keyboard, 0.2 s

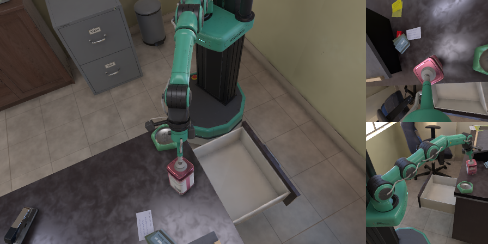R -70 797 313, -5 90 -44, -24 41 88, 0. Camera 1670, -7 84 53, 100 8 0

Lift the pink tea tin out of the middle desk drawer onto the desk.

> z40
